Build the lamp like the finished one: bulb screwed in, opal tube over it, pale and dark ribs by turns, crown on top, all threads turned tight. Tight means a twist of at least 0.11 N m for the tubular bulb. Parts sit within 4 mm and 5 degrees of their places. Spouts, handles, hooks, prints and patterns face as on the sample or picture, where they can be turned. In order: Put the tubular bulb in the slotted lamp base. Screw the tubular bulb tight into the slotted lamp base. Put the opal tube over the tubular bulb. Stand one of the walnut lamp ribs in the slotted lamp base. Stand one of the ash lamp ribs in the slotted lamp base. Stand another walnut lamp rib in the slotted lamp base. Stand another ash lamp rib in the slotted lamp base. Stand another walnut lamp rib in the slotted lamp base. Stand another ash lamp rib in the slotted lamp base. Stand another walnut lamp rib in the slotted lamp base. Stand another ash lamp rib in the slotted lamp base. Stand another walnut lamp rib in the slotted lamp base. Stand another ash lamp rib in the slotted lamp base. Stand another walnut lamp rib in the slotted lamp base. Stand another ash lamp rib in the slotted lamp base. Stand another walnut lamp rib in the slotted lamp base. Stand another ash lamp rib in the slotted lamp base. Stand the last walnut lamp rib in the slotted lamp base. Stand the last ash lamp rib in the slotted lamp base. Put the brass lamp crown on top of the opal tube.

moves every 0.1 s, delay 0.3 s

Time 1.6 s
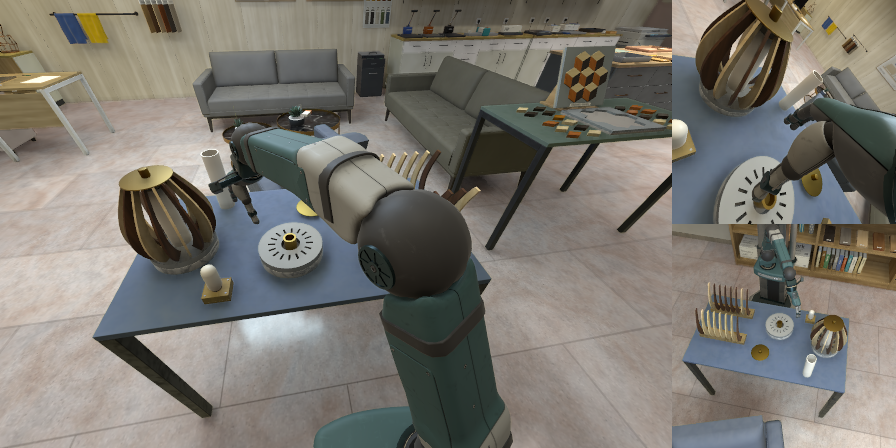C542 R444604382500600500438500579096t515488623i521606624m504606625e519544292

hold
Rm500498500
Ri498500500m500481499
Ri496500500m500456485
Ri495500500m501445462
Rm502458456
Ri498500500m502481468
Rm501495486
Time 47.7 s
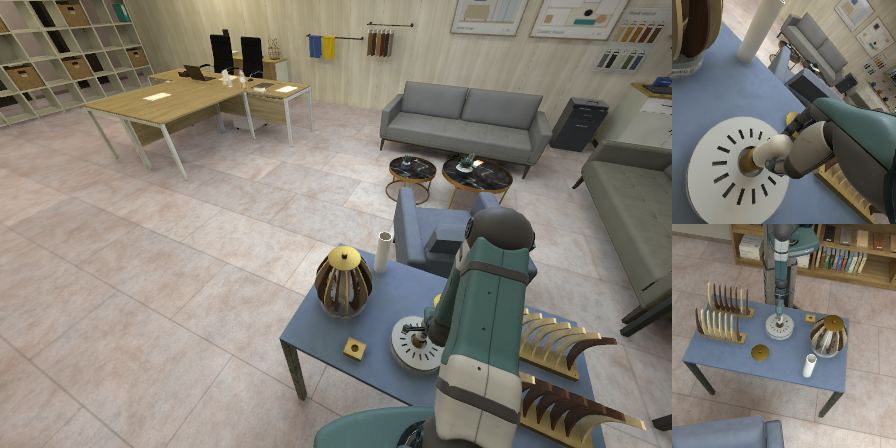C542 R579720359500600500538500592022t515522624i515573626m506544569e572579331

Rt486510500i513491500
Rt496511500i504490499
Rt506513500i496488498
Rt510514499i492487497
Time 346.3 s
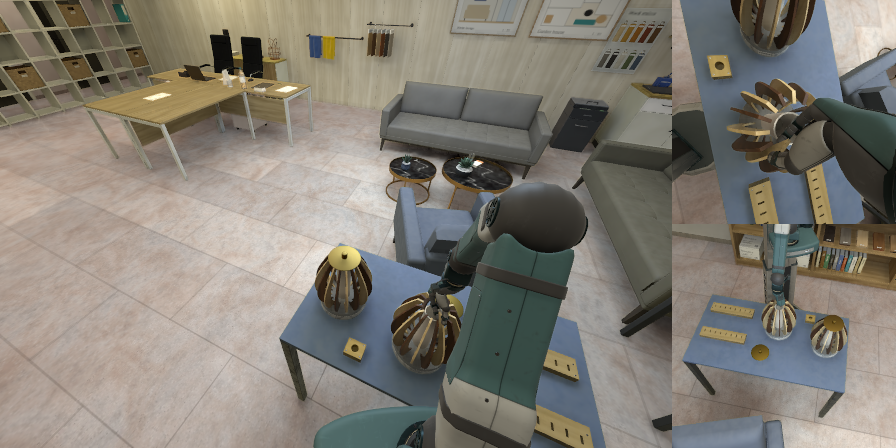C542 R582687351513580441483560578005t516531624i516560625m506541564e565555313

R501501495
R501502495
R501503495
R501504495499501500500
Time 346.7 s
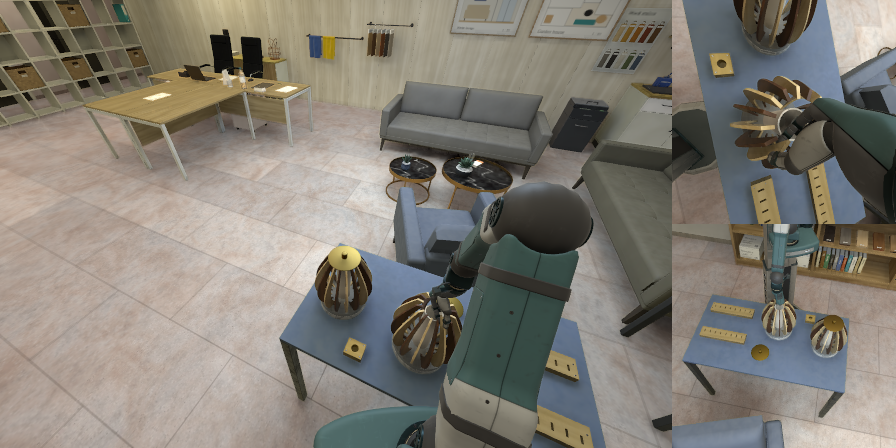C542 R583687348513580441483560578005t516531624i516561625m506541564e565555312

R502504497
hold
hold
hold
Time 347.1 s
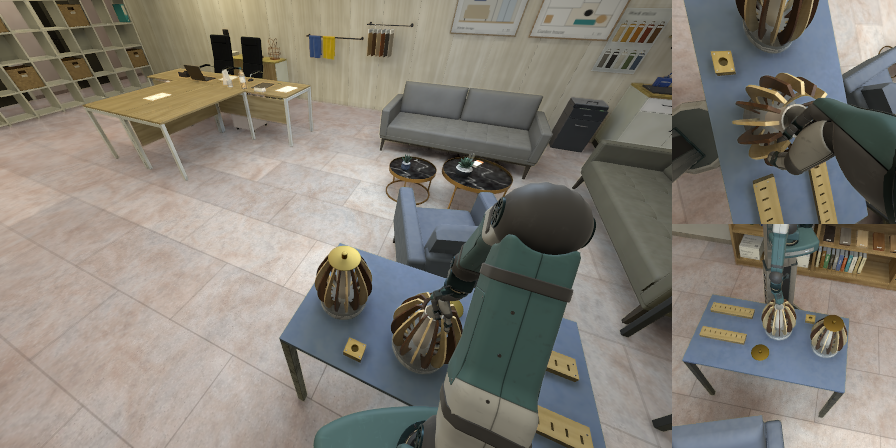C542 R583689346512580441484560578005t516531624i516560625m506541564e566555312

R500499499t501511497i501491497
R500498499500500500500t500505499i500496499
R500496500t500499500i500501500
R499495501t500498500i500503500
R499493502t500496500i500504500
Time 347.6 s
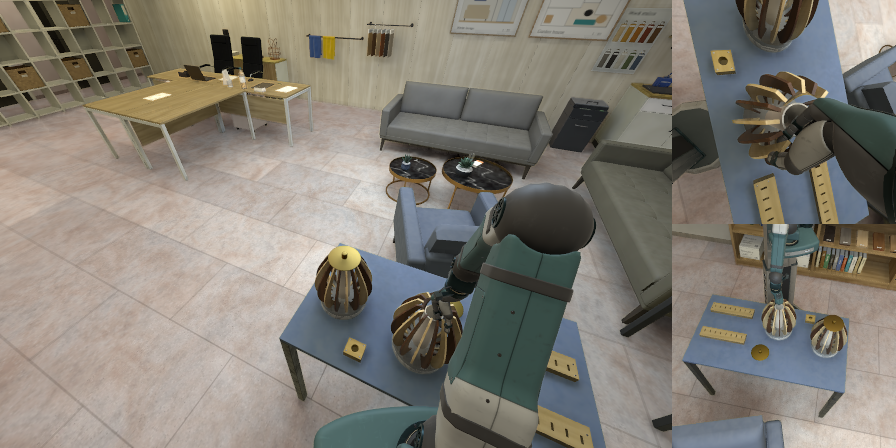C542 R583689346512580441484560578005t516531624i516561625m506541564e566555312

R499490504500499500500i500503500
R499483508i500503500m500500502
R500476512501499500500i500503500m501501505
R503471518502501499500t499499500m501502507
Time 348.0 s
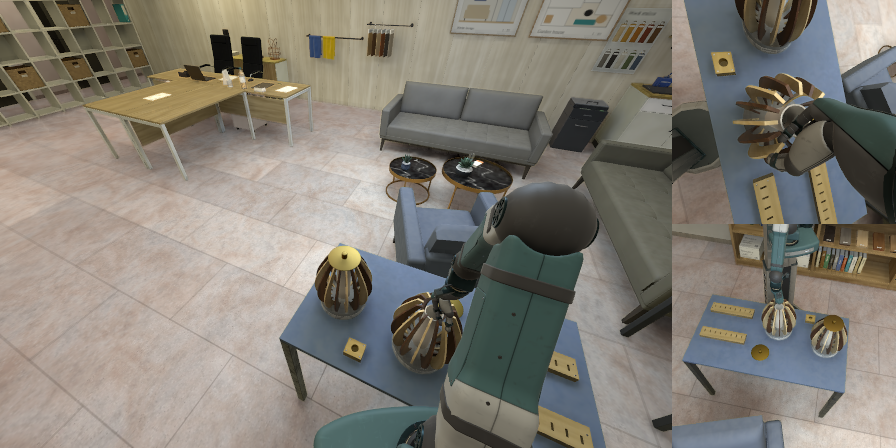C542 R583686346512580441484560578010t516527624i516564625m506541564e565554311

R508471524504504498500t499499500i499502500m500502507
R516481529507509497500m500502505
R523493533510513497500m500500502
R531509537513517496500m500501502
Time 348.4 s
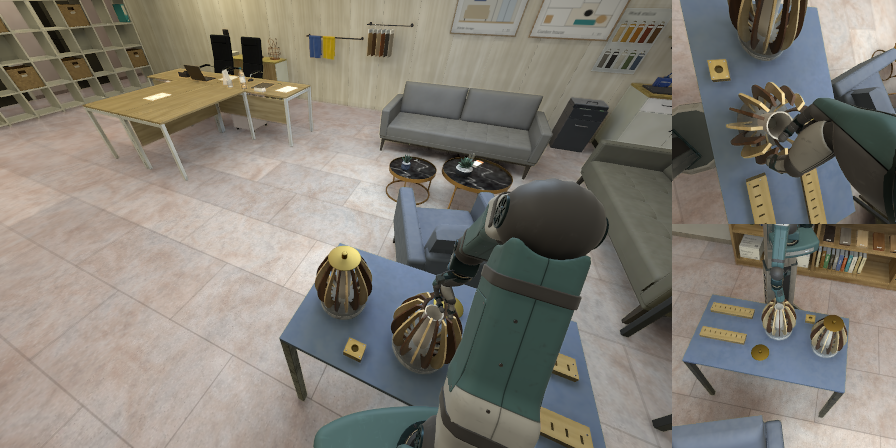C542 R584676353513581443485558580014t516526624i516567625m506542569e563551307

R537522542516520495500
R542533545519522495500
R543540546520522496500
R542549545520521497500m500500501
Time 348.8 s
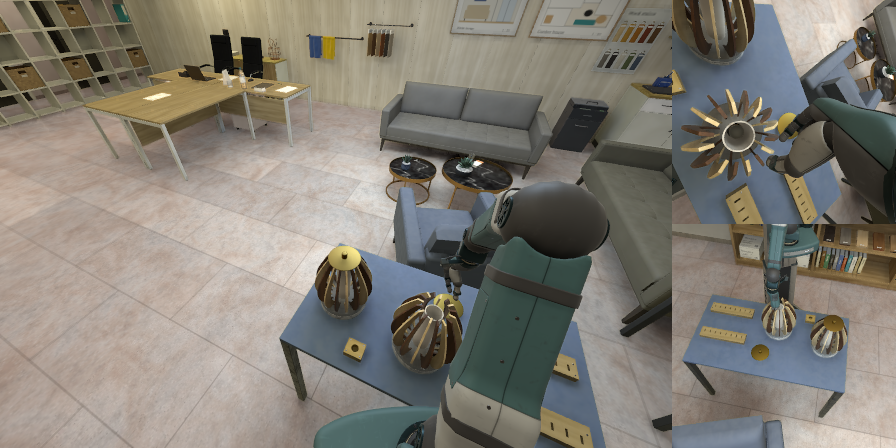C542 R594676368506589454505546589015t515525624i515568625m506543573e565552309

R539557542520519497500
R534563535518516498500
R527565528515512498500
R520562520512509498500
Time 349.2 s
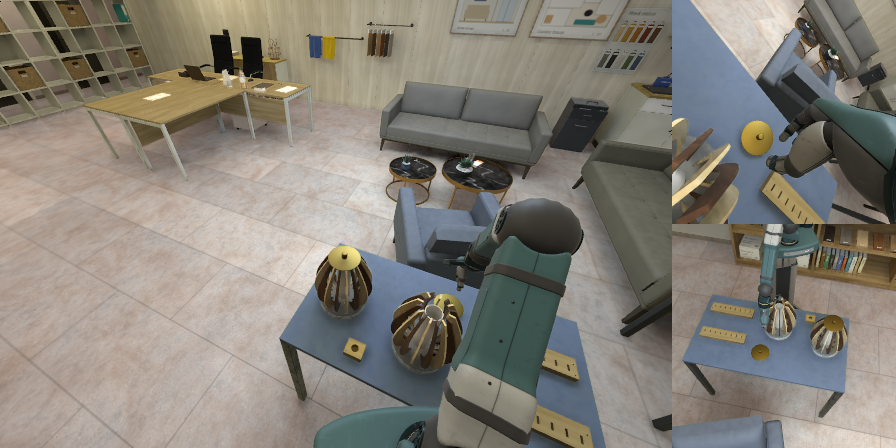C542 R611694388500598478535520591016t515525624i515569625m506543574e575567320

R513557513509506499500
R507550507505503499500
R503543502
R501534500
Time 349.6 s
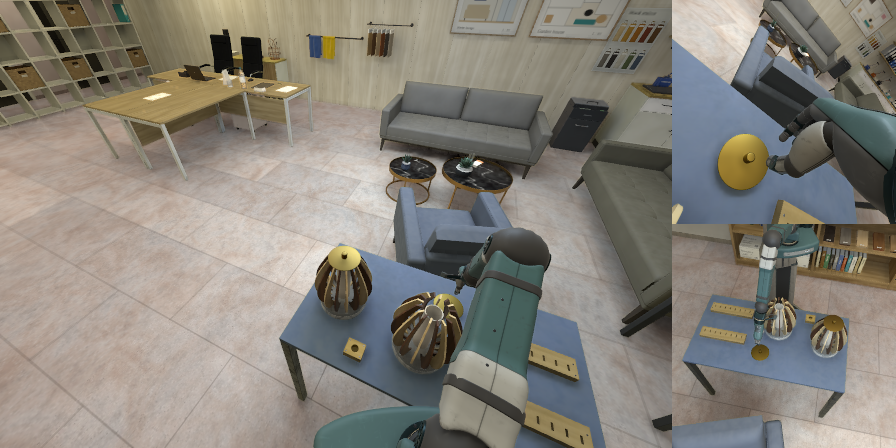C542 R622720400499600497550503586016t515525624i515569625m506543574e584591331

R500526499
R499518500
R499511500
R500505500
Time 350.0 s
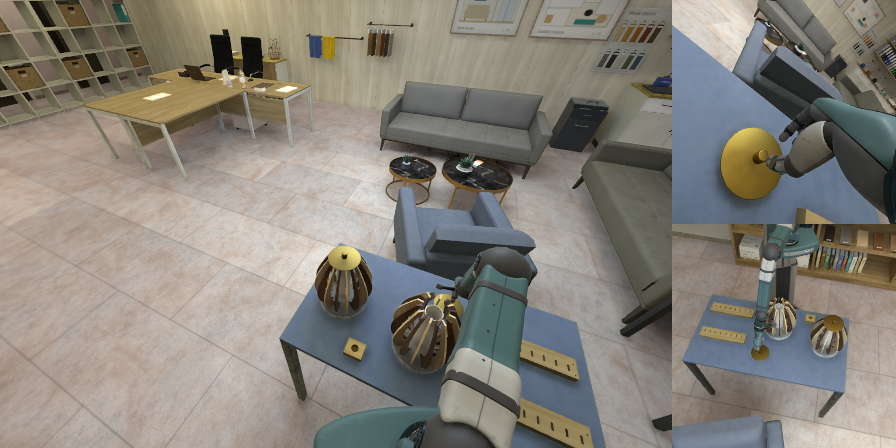C542 R623736401500600499552501586016t515525624i515569625m506543574e587608334

hold
hold
hold
R500502500
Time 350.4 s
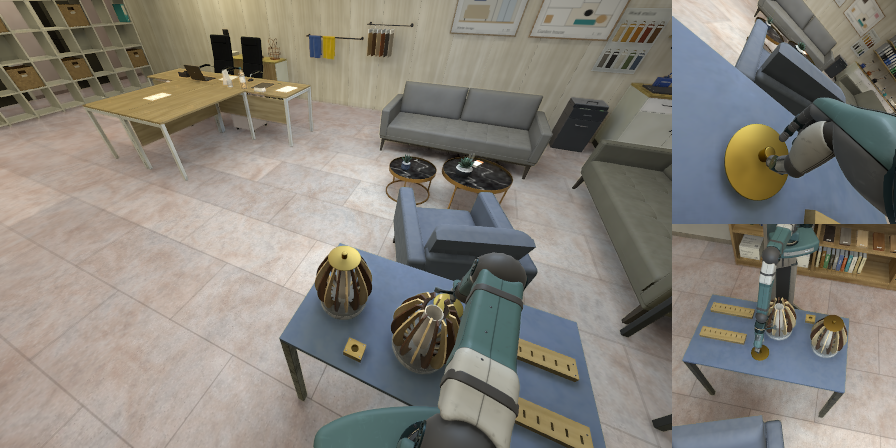C542 R623740401500600500552500586016t515525624i515569625m506543574e587613335

R500504499
R500509499
R500512500
R500515500
R500514500
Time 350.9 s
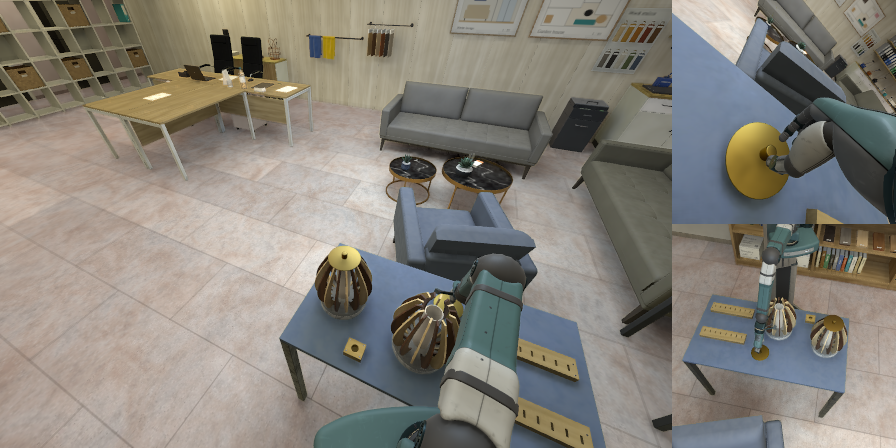C542 R623741401500600500552500586016t515525624i515569625m506543574e587614335

R500511500
R500507500
hold
hold
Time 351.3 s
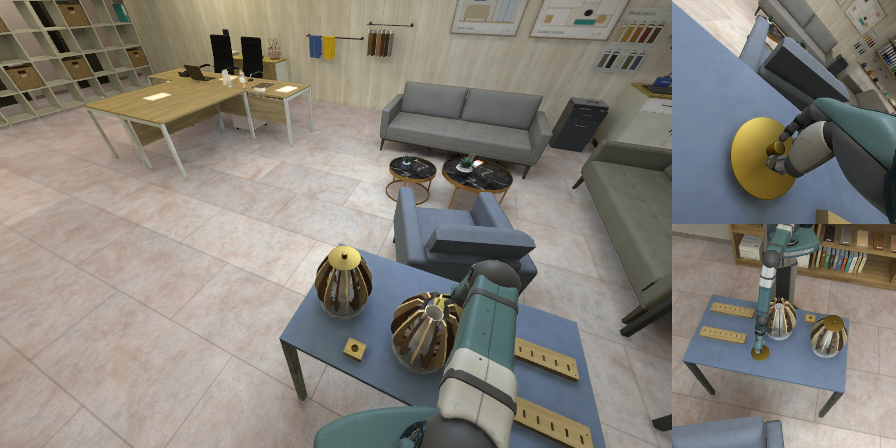C542 R623747401500600500552500586016t515525624i515569625m506543574e587619335

hold
Rt500504500i500497500
hold
Rt500504500
Rt500504500i500497500
Rt500504500i500497500
